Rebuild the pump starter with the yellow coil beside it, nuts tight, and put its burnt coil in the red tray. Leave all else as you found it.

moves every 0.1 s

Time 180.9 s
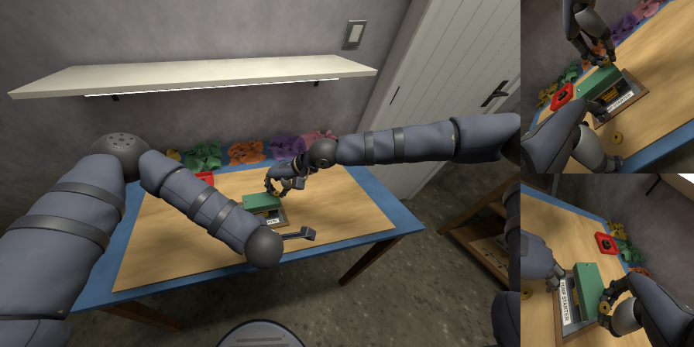C542 R515610345500600500419499558017t514531624i524562626m506563625r490541557l478542551e603531301 L501626312500600500521500402068t515495624i524412626m507412626r490460566l478460559e437550315 E498543

R500500499500529500500t505519494i498489496m500492497r500502499
R499500500500533500500t505520493i497487496m500491496
R499500500500536500500t505521493m500490496
R499500500500540500500m500491496
R499500500499549500500e468501518
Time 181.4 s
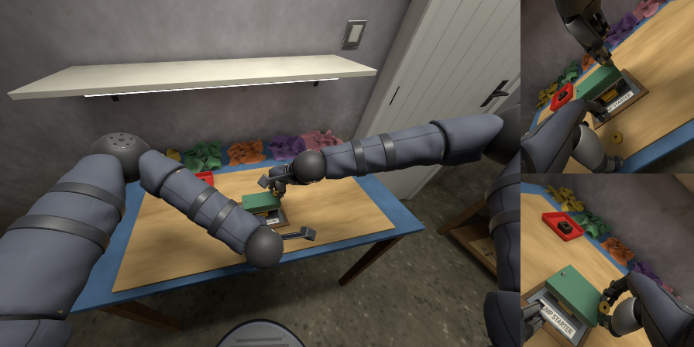C542 R515610345499600500471499596017t514531624i524562626m506562625r490543556l478542551e598531305 L501626312500600500521500402068t515495624i524412626m507412626r490460566l478460559e437550315 E498543

R500500501499556499500
R500500501500559499500e449499521
R500500501500560499500
R500500501499561499500
R500500500499553499500e458512512
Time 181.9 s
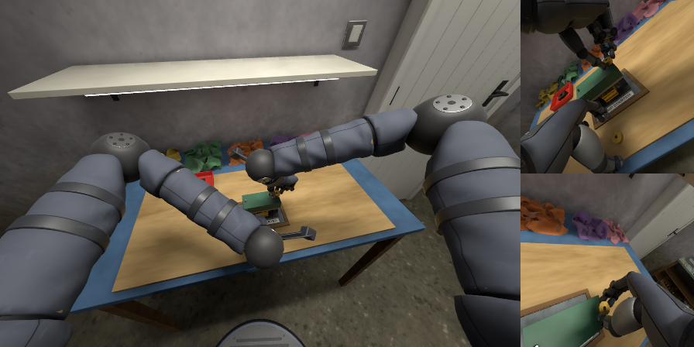C542 R515609345499600501571501571017t515530624i524562626m506562624r490543556l478542551e574533315 L501626312500600501521501402068t515495624i524412626m507412626r490460566l478460559e437550315 E498543

R500500500500531499500
hold
hold
hold
Rt503515496i499492497m500495498
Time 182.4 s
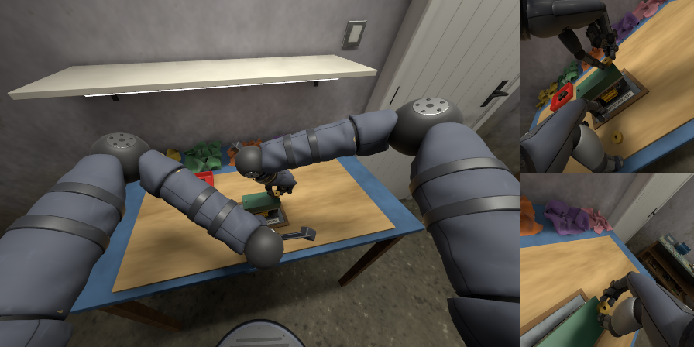C542 R515610345499600501582500558017t514530624i524562626m506562624r490543556l478542551e568535316 L501626312500600501521500402068t515495624i524412626m507412626r490460566l478460559e437550315 E498543

R500500500499497499500t501504499i500498499m500499499
R500500500499480500500t500499500i500501500m500501500
R500500500499462500500t500498500i499502500m500502500e527491493
R501500500500450500500t500497500i499503500m500503500
R501500500500443500500t500495500i500507500m500505500r500500501l500500501e547493484
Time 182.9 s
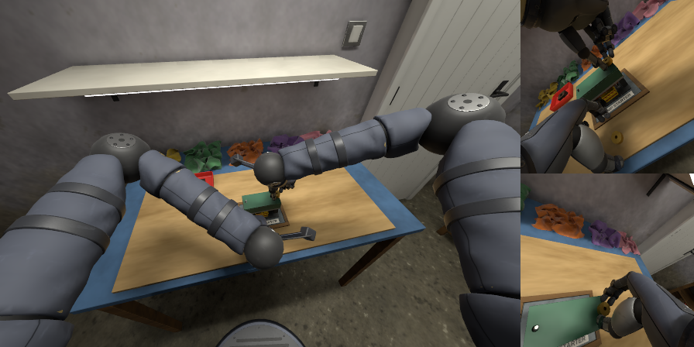C542 R515610345499600500545500589023t515527625i523564626m506565625r490543556l478542551e579532313 L501626312500600500521500402068t515495624i524412626m507412626r490460566l478460559e437550315 E498543

R501500499500440500500i500505500r500498504l500498503
R500499499500441500500t500498500r500499503l500499503e549500478
R500500499500448500500r500498506l501498505
R500500500500455500500t500501500l500500503e526495484
R500500500500459501500i500499500r500500504l500500503e512487488
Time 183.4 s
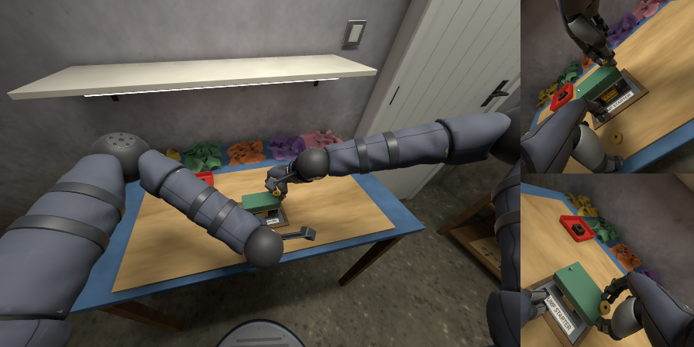C542 R515610345501600500448500586030t515524625i523569626m506569625r490540562l478540557e599531304 L501626312500600500521500402068t515495624i524412626m507412626r490460566l478460559e437550315 E498543

R500499501500465501500m501500501r500500502l500500502
R500499501500471501500r500500502
R500500501500474500500r500500502e507509499
R501500502500474500500l501500501e512527501
R501500501500471500500r500500501
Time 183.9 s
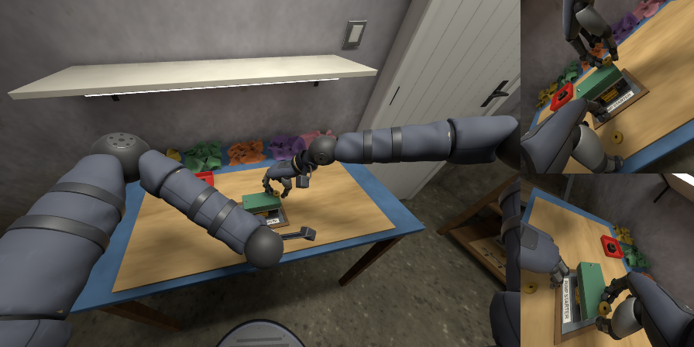C542 R515610345500600500411500545029t515525625i523568626m507569626r490541566l478540559e603532302 L501626312500600500521500402068t515495624i524412626m507412626r490460566l478460559e437550315 E498543

R500500500500468500500l500499501
R499500499500467500500
R499500499500465500500
R500500500501456500500e480521515
R500500500501447500500
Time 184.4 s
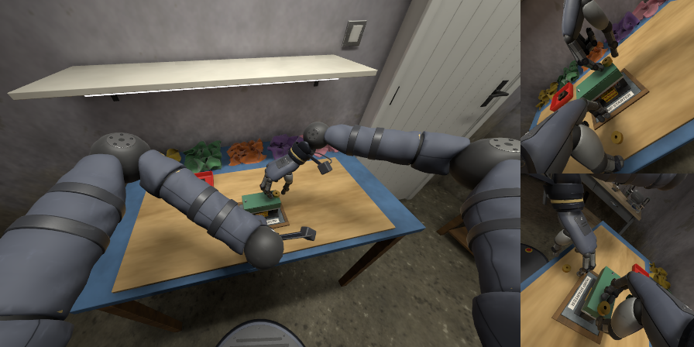C542 R515610345500600501404500470029t515525625i523568626m507569626r490540566l478539560e600548307 L501626312500600501521501402068t515495624i524412626m507412626r490460566l478460559e437550315 E498543

R499500500500442500500e456514523
R499501500500440500500
R499500500500440500500e445502519
R500500500501442499500
R500499500501462498500
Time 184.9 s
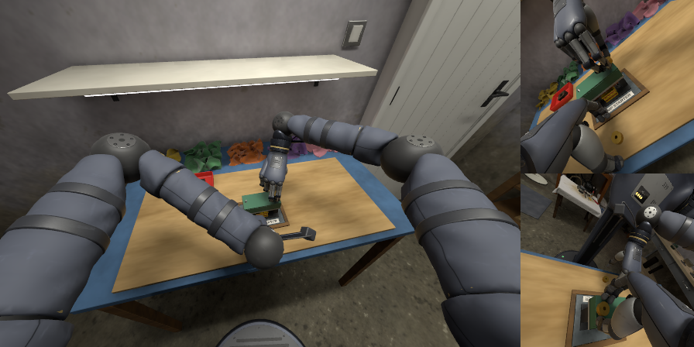C542 R515610345498600500472500404029t515525625i523568626m507569626r490540566l478539560e575552317 L501626312500600500521500402068t515495624i524412626m507412626r490460566l478460559e437550315 E498543

R500500500500485498500
hold
hold
hold
hold
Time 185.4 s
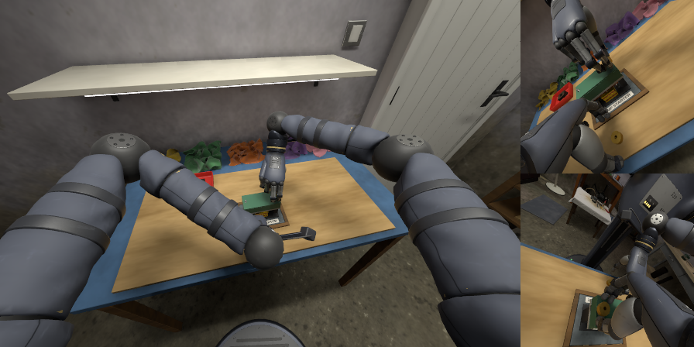C542 R515610345500600500484500401029t515525625i523568626m507569626r490540566l478539560e571552318 L501626312500600500521500402068t515495624i524412626m507412626r490460566l478460559e437550315 E498543

hold
hold
hold
Rt500506500i500494500m500494500
hold
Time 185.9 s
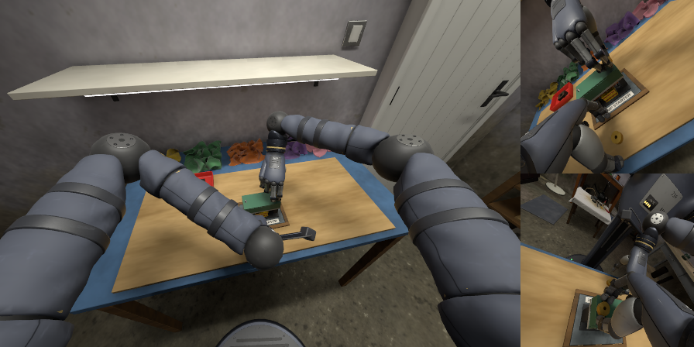C542 R515610345500600500484500401023t515527625i524565626m507566626r490540566l478539560e571552318 L501626312500600500521500402068t515495624i524412626m507412626r490460566l478460559e437550315 E498543

R499500500501501500500t500506500i500493500m500494500
Rt500501499i500493499m500494499
R500499500500501500500t501506499i500496499m499497499
R500500500500505500500t501515496i499494498m499495497r500500498l501501498
R500500500500523500500t502523493i498491497m499492496r500500497e521499496
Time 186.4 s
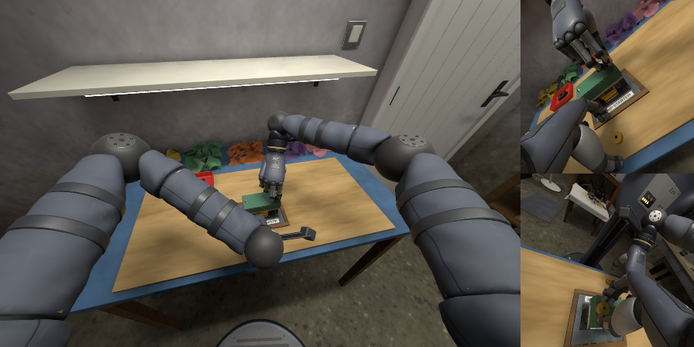C542 R515610345500600501476501403018t515529625i524562626m506561625r490540565l479539559e572552318 L501627312500600500521500402068t515495624i524412626m507412626r490460566l478460559e437550315 E498543

R500500500500543501500t502524492i498489496m500491496l501501497 Le499502500
R501500499500554501500i498487496m500491497r500500497e549497485
R501500499500558501500t503523492r500500497l500500498
R500500500500559500500m500490496r500500497l500500498e550491477
R500500500500558501500t505523492r500500497l500500498e542483477
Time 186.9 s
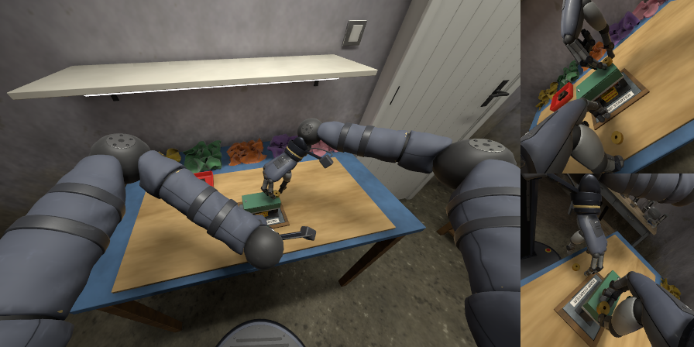C542 R515610345501600501405501470016t513530624i525561626m507562625r490540561l479540555e595550309 L501626312500600500521500402068t515495624i524412626m507412626r490460566l478460559e436550315 E498543

R500500499500550501500
R500500499500541501500t505523492r500501497l500501498
R499500499500537500500e505464490
R499500499500533500500
R499500499500529500500t506523492i497488495r499501498l500501498e489459496
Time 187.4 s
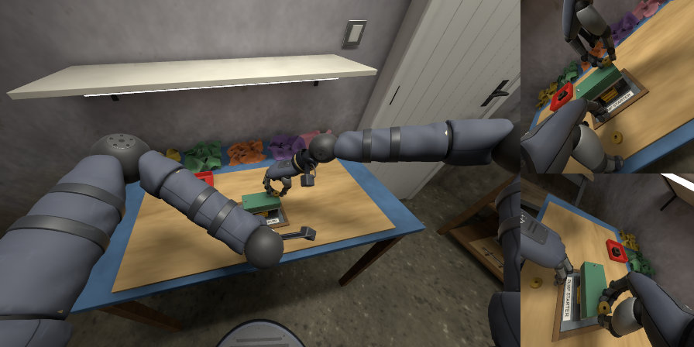C542 R515610345499600500409499541016t513530624i525561626m507561625r490541557l478541552e603534302 L501626312500600500521500402068t515495624i524412626m507412626r490460566l478460559e437550315 E498543

R499500499500526500500e489471498
R499500499500525499500e495491500
R499500499500527499500e501508502
R499500499500531499500
R499499499500535499500
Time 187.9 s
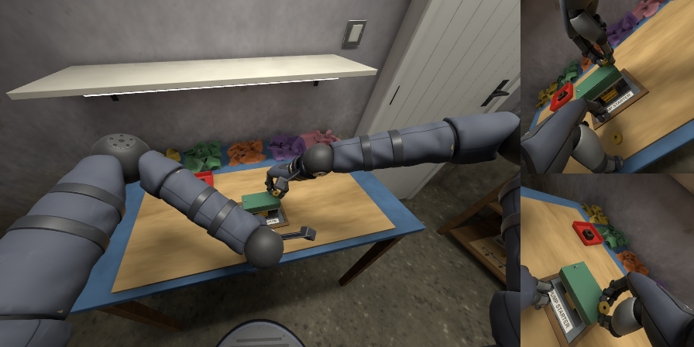C542 R515610345499600499441500581016t514531624i525562625m507562625r490542556l478542551e601530302 L501626312500600500521500402068t515495624i524412626m507412626r490460566l478460559e436550315 E498543

R499500499501539499500
R498500500501546499500e472502517
R498500500500554500500
R498499500500559499500e450500522
R498499500500560499500t507523492i497487495m499490496r500501500
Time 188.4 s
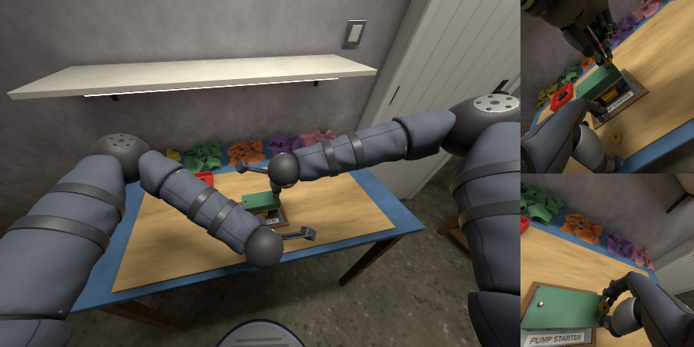C542 R515610345498600500531501595016t514530624i525562625m507562625r490542556l478542551e585532311 L501626312500600500521500402068t515495624i524412626m507412626r490460566l478460559e436550315 E498543

R498499501500560498500e447507517
R499499501500555499500
R498499500500535499500
hold
R499499501500502499500
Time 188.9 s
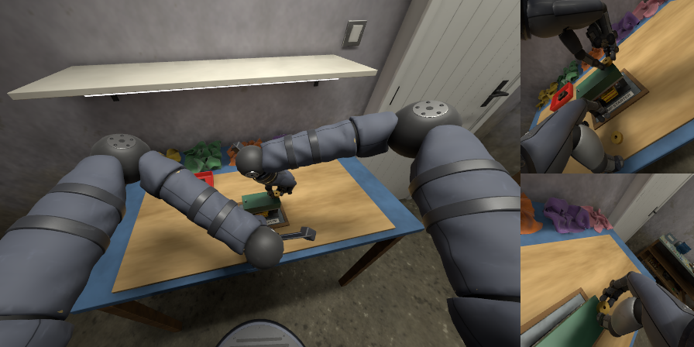C542 R515610345499600500582501557016t516530624i525562625m506561625r490543556l478542551e569536316 L501626312500600500521500402068t515495624i524412626m507412626r490460566l478460559e437550315 E498543

hold
Rt503517495i497489497m500493498
Rt501506498i499496499m500498499
R499499501500496499500t500499500i500501500m500501500
R499499501500480499500t500498500i501502500m500502500e510493497
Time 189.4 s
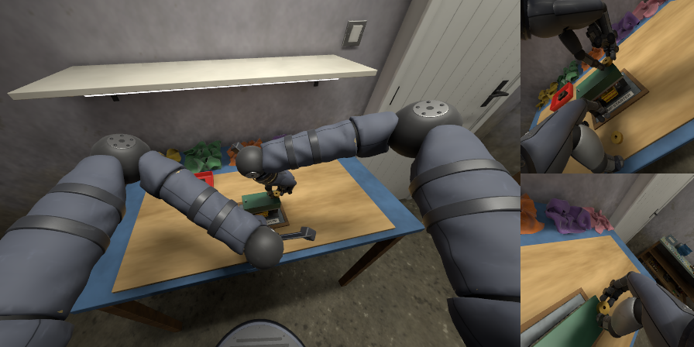C542 R515610345499600500579501562020t516529625i524564626m506563625r490543556l478542551e569536316 L501626312500600500521500402068t515495624i524412626m507412626r490460566l478460559e437550315 E498543

R499499501500462500500t500497500i500503500m500503500
R500499501501449500500t500496500i500504500m500504500e538489488
R500500500501442500500m500505500r500500503l501498502
R500500500500440500500t499498500m500504500r500499504l500499503e550495480
R501500500500441500500i499501500m500502500r500498507l501498506
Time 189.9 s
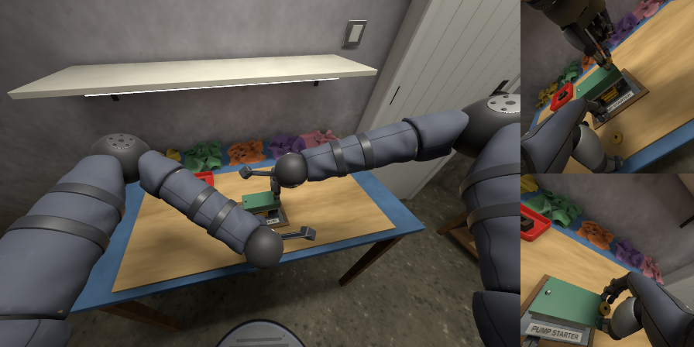C542 R515610345499600500502500600029t516525625i525568626m506569626r490542558l478540553e589531309 L501626312500600500521500402068t515495624i524412626m507412626r490460566l478460559e436550315 E498543

R501499500501448500500r500499504
R501499500501455500500r500501503l500500502e525496484
R500500501500459500500r500500502l500500502e511486489
R500500501500465500500r500500502
R500499502500471501500l501499502
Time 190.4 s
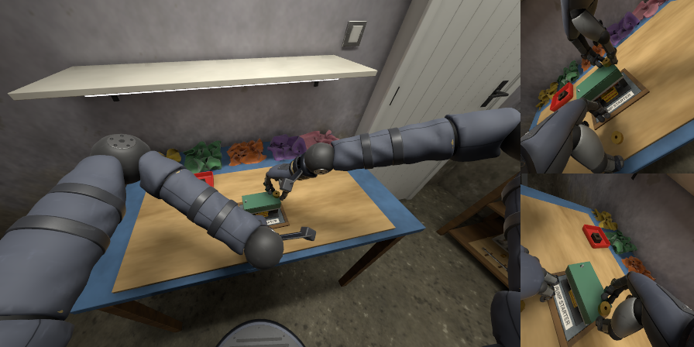C542 R515610345500600500427500569030t515525625i524569626m506569626r490541564l478539558e601528302 L501626312500600501521500402068t515495624i524412626m507412626r490460566l478460559e437550315 E498543

R500499502500474501500r500499501e505508499
R500500501501474500500r500499501l500500501e510525501
R500501500501471500500r500499501
R501500500500468500500
R500500500500466500500
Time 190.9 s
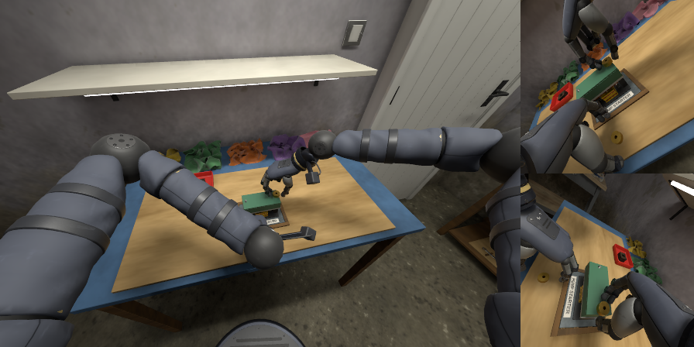C542 R515609345500600500402500517030t515525625i524569626m506569626r490540566l478539560e604540303 L501626312500600500521500402068t515495624i524412626m507412626r490460566l478460559e436550315 E498543

R499500499500464500500
R499500499500457500500e480522515
R500500500501448500500
R499500500501442500500e457512522
R499501500500440499500
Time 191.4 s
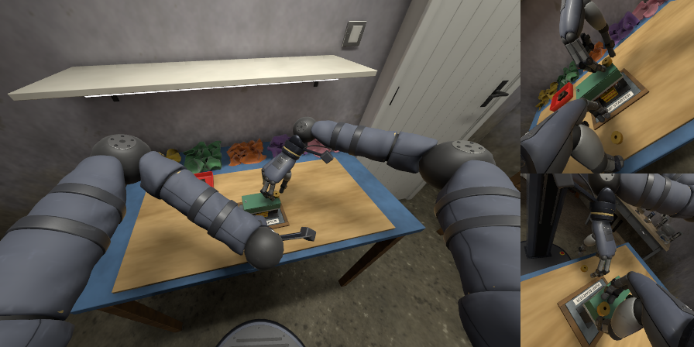C542 R515610345499600501426500433030t515525625i524569626m506569626r490540566l478539560e591552311 L501627312500600500521500402068t515495624i524412626m507412626r490460566l478460559e437550315 E498543

R499500500500439499500e443501519
R500500500501442499500
R500499500501462499500
hold
hold
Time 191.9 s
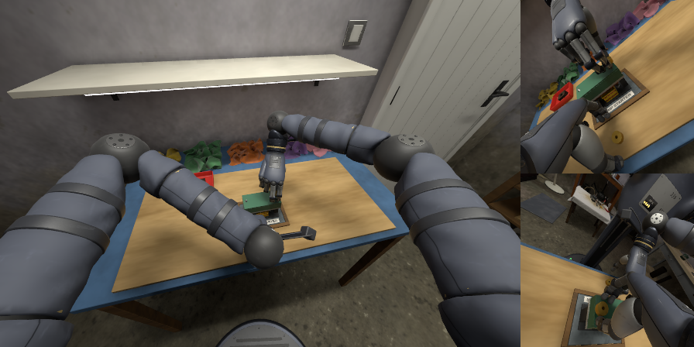C542 R515609345499600500484500401030t515525625i524569626m506569626r490540566l478539560e571552318 L501626312500600501521500402068t515495624i524412626m507412626r490460566l478460559e437550315 E498543

R502500501500500499500
hold
hold
Rt500504500i500495500m500496500
Rt500506500i500493500m500494500
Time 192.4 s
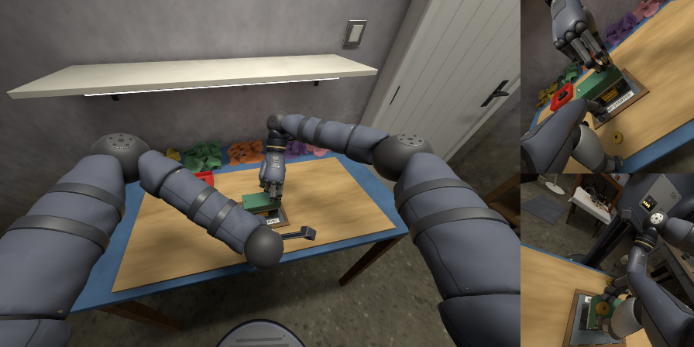C542 R515609345500600500484500401025t515527625i524566626m506567626r490540566l478539560e571552318 L501626312500600500521500402068t515495624i524412626m507412626r490460566l478460559e437550315 E498543

R500500500501501500500i500493500
Rt500501500i500493500m500494500
R500500499500501500500i500498499m500494499
R500500500500505500500m500497500
R500500501500523500500t501511497i499493498m500498498r500500499l500500499e520499495
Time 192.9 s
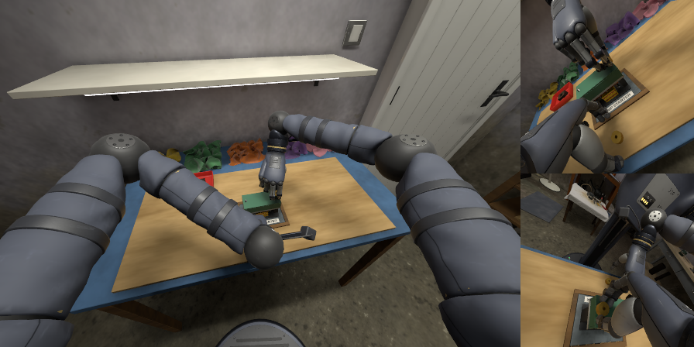C542 R515609345500600501476501403020t515527625i524563626m506561626r490540566l478539560e572552318 L501626312500600500521500402068t515495624i524412626m507412626r490460566l478460559e437550315 E498543

R501500501500543500500t502518495i498490497m500495497r500500497l501500497
R501500500500554501500t502519495i498488497m500493497e550497485 Le500500500
R501500499500558501500t503519494i498487496m500492497r500500497l501501497
R501500499500559500500t504521493i497486495m500491496r500500497e550488477
R500500499500558501500t505522493r500500497l501500498
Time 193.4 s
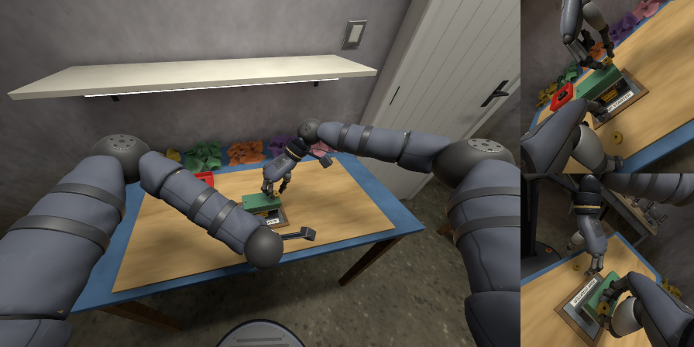C542 R515610345501600501409501459017t513530624i525561626m506561625r490540562l479540556e595550310 L501627312500600500521500402068t515495624i524412626m507412626r490460566l478460559e436551315 E498543

R500500499500551501500r500500497l500500498
R500500499500542501500l500500498e519476485
R500500499500537501500r500501497l500500498e505462490
R500500499500533501500
R500500499500529500500l500501498
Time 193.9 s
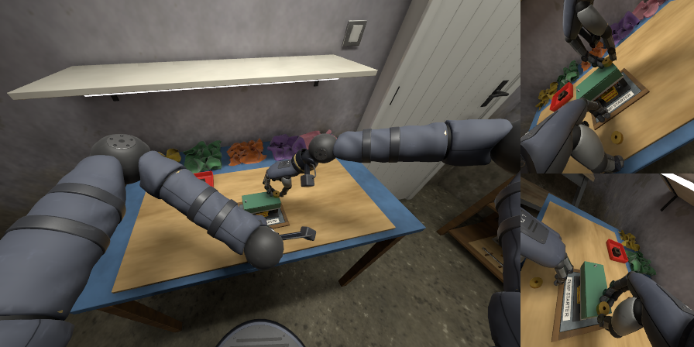C542 R515610345499600500408499540017t514530624i524561626m506561625r490541557l479540553e603534302 L501626312500600500521500402068t515495624i524412626m507412626r490460566l478460559e437550315 E498543

R500500499500527500500e491472497
R500500498500526500500t506522492r499501499e497491499
R500500498500527500500e501509502
R499500499500531500500
R499500499500535500500r500502499l500501499
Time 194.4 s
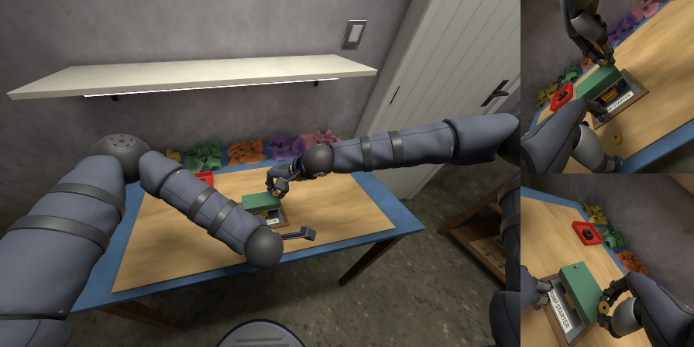C542 R515610345499600500442500581017t514530624i524562626m506561625r490542556l478541551e601531302 L501626312500600500521500402068t515495624i524412626m507412626r490460566l478460559e436550315 E498543

R498500499500538499500
R498500499500546499500e472501517
R498500499500555500500
R498500500500559500500e450501522
R498500500500559499500
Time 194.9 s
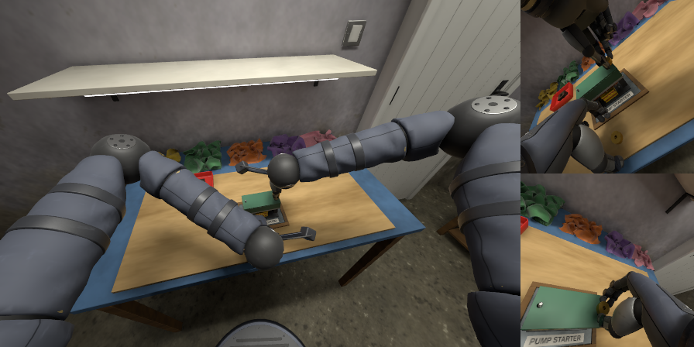C542 R515610345498600500521500598017t515530624i524562626m506561625r490543556l478542550e585532311 L501626312500600500521500402068t515495624i524412626m507412626r490460566l478460559e436550315 E498543

R498500500500559499500e450506516
R498499500500556499500
R498499500499535499500
R499499500499513499500
R499499500
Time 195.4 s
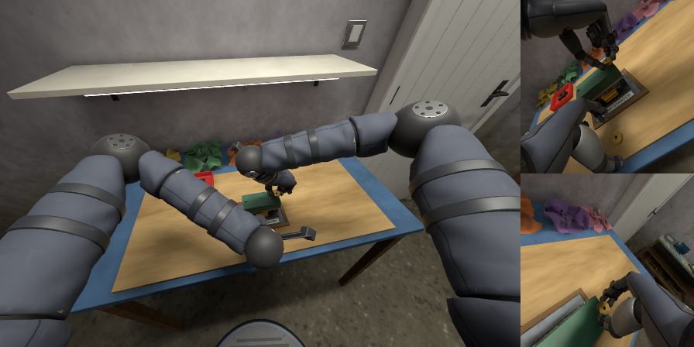C542 R515610345499600500582500557017t514530624i524562626m506561625r490543556l478542550e569536316 L501626312500600500521500402068t515495624i524412626m507412626r490460566l478460559e437550315 E498543

hold
Rt504517495i498489497m499493497
Rt501506499i499496499m500498499
R499500501500496500500t500499500i500501500m500501500
R499500501500480500500t500498500i500502500m501502500
R499500500500462500500t500497500i500503500m500503500e526490493
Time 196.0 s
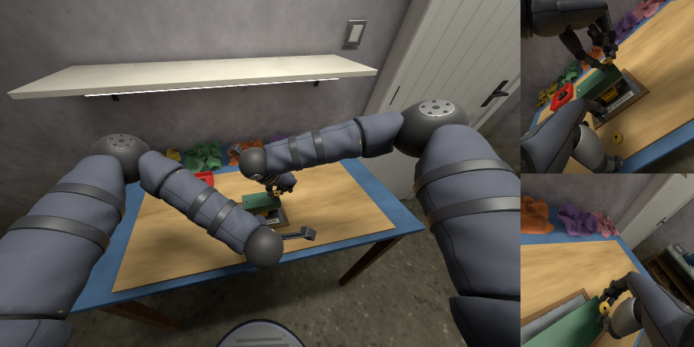C542 R515610345500600500574500567021t514528624i524564626m506563625r490543556l478542550e571535316 L501626312500600500521500402068t515495624i524412626m507412626r490460566l478460559e437550315 E498543

R500500500500449500500t500496500i500504500m500503500
R500500499500442500500i500505500m500505500r500498504l500499504e547492484
R501499499500440500500t501499500i500503499r500499504l500499503
R501499499500441500500r500498507l501498505e549500478
R501500500501448500500r500500504l500499502
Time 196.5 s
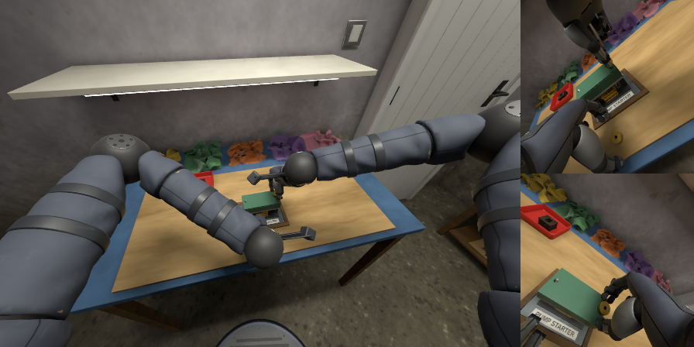C542 R515610345500600500471500596029t515525624i524569625m506569625r490541562l478540555e594532307 L501626312500600500521500402068t515495624i524412626m507412626r490460566l478460559e436550315 E498543

R500500500500455501500r500501503l501498503e525496484
R500501500499459501500r500500502l501499503e512487488
R500499501500465501500
R500499502501471501500
R501500501500474500500r500499501l500500501e506509499
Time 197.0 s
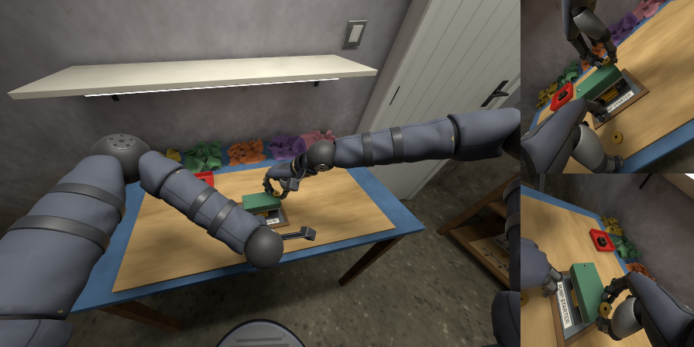C542 R515610345500600500421500561029t515525624i524569625m506569625r490541564l479539558e601528302 L501626312500600500521500402068t515495624i524412626m507412626r490460566l478460559e437550315 E498543

R501500501500474500500e510524501
R500500501500472500500r500499501
R500500500500468500500r500500501l500501501
R500500499500466500500
R500500499500465500500
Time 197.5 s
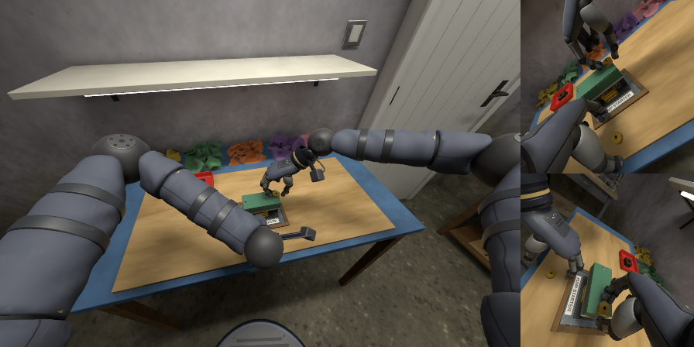C542 R515610345500600500400500505029t515525624i524569625m506569625r490540566l479539560e604543304 L501626312500600500521500402068t515495624i524412626m507412626r490460566l478460559e437550315 E498543

R499500500501457500500e480523515
R499501500501447500500e467516520
R499501500500442500500
R499500500500440500500
R500500500500439499500e445503518
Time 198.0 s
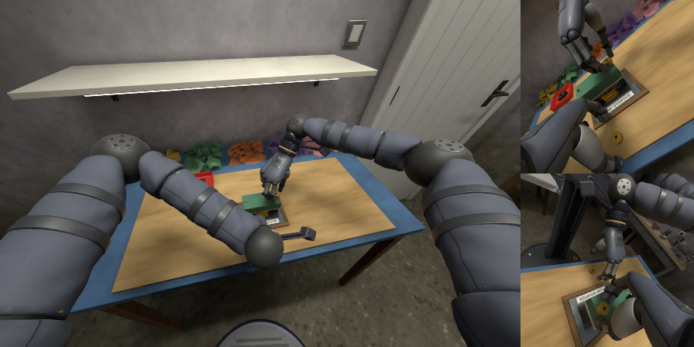C542 R515610345498600500443499418029t515525624i524569625m506569625r490540566l479539560e586553314 L501626312500600500521500402068t515495624i524412626m507412626r490460566l478460559e437550315 E498543

R500500500501442499500
R500499500501462499500
hold
hold
R502500500500500499500
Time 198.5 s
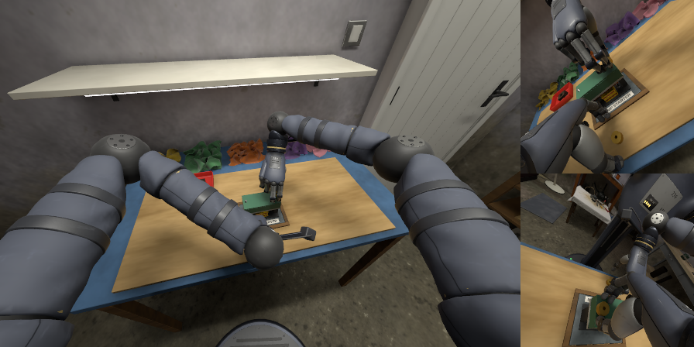C542 R515610345499600500484500401029t515525624i524569625m506569625r490540566l479539560e571553318 L501626312500600500521500402068t515495624i524412626m507412626r490460566l478460559e437550315 E498543

R500500500
hold
Rt500503500i500497500m500496500
Rt500505500i500496500m500495500
Ri500496500m500495500
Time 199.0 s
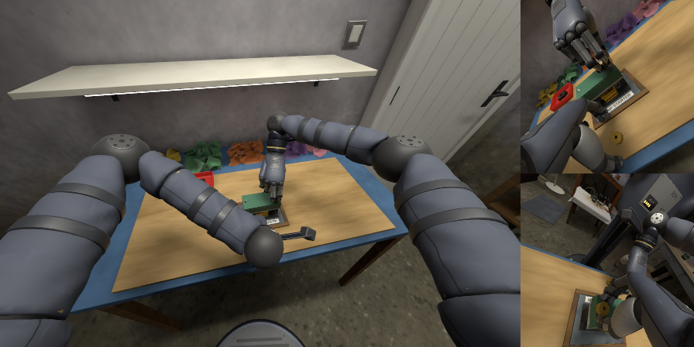C542 R515610345500600500484500401024t515527624i524566625m506566626r490540566l479539560e571553318 L501626312500600500521500402068t515495624i524412626m507412626r490460566l478460559e437550315 E498543

Rt500499500i500495500m500495500
R500500500500501500500t500499500i500496500m500495500
Ri500495500m500499500
R500500500500504500500t501508498i499498499m500497498r500500499l500500499
R500500500500521500500t501516496i498494498m500493497r500500497l500500497e519498497
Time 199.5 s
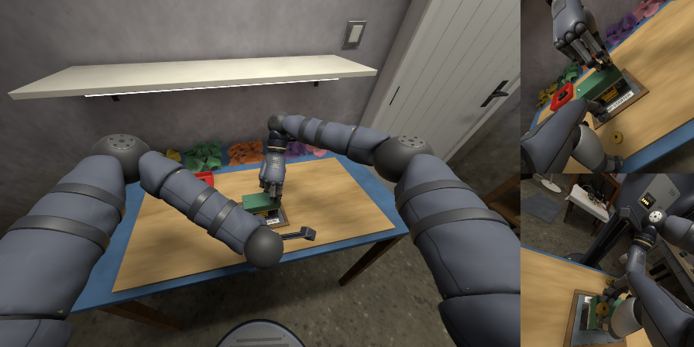C542 R515610345500600500481500402020t515527624i524562626m506562626r490540566l478539560e572553318 L501626312500600501521500402068t515495624i524412626m507412626r490460566l478460559e437550315 E498543

R500501500500541500500t501517496m499493497l501500497
R501500500500554500500t502515496r500500497e549497486 Le500499500
R501500500500558500500t502516495i499492497m500493497r500500497l501501498
R500500499500559500500t502518495i499490497m500492497l501500498e551491477
R500500500501558501500t503519493i499490496m500491496r500500497l500500498
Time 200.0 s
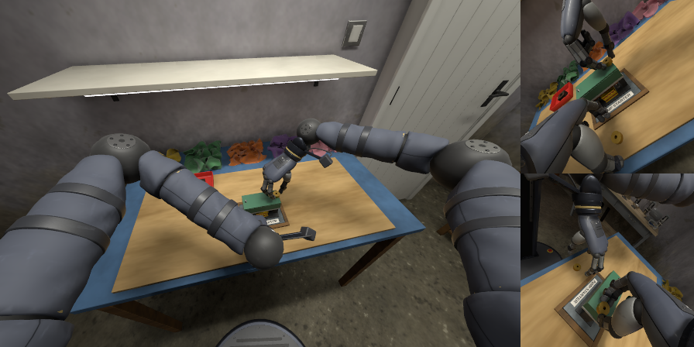C542 R515610345501600500405501468017t514530624i524562625m506561625r490540561l479540555e595550310 L501626312500600500521500402068t515495624i524412626m507412626r490460566l478460559e437550315 E498543

R500500499500550501500l500500498e532481480
R500500499500540501500t503520494r500501497l500500498
R499500499500535500500i498491497l500501498e507466490
R499500499500533500500
R500500499500529500500r499501498l500501498e492460495
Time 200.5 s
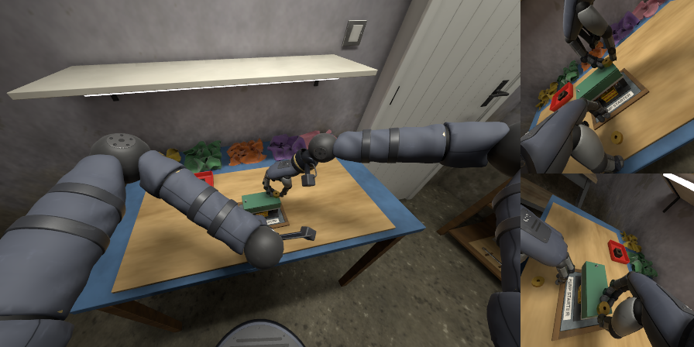C542 R515610345500600500406500533017t514530624i524562625m506561625r490541558l479541552e604536302 L501626312500600500521500402068t515495624i524412626m507412626r490460566l478460559e437550315 E498543

R500500499500526500500e491470497
R500500499500525499500e495488499
R499500499500526499500t505519493r500502499l500501500e502505501
R500500500500530499500
R500500500500535500500
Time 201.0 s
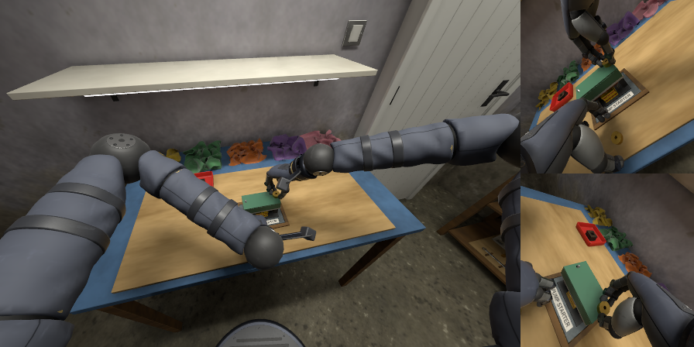C542 R515610345499600499438500578017t514531624i524562625m506562625r490543556l478542551e602531302 L501626312500600500521500402068t515495624i524412626m507412626r490460566l478460559e436550315 E498543

R499500500501537500500
R499500500501544499500
R499500500500553499500e461501521
R499500501500558499500
R499499501500559499500e446503521
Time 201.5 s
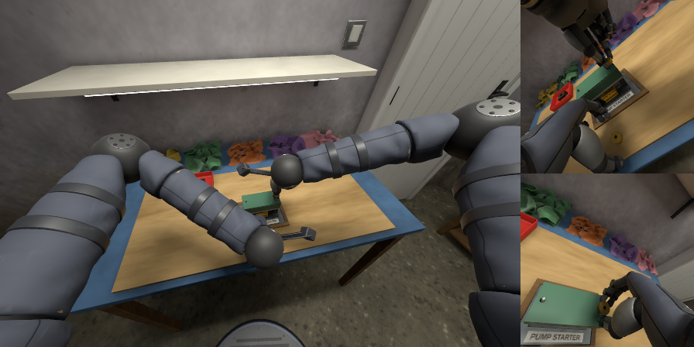C542 R515610345498600500514500599017t515530624i524562625m506562625r490543556l478542551e587533311 L501626312500600500521500402068t515495624i524412626m507412626r490460566l478460559e437550315 E498543

R499499500500560499500
R499499500500559499500e451510514
R499499500499542498500
R499499500499519498500
hold
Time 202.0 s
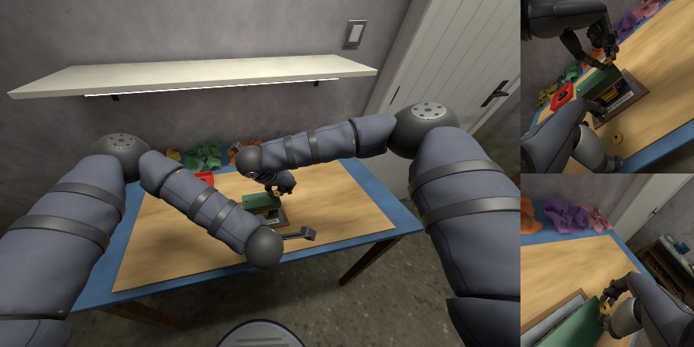C542 R515610345499600500582500557017t515530623i524562625m506562625r490543556l478542551e569537316 L501626312500600500521500402068t515495624i524412626m507412626r490460566l478460559e437550315 E498543

hold
R499499500500499500500t502514496i498492497m500493497
R499499501500496500500t501506499i499496499m500497499
R500499501500480500500t500499500i500501500m500501500
R500499500500462500500t500499500i500502500m500502500e526490493
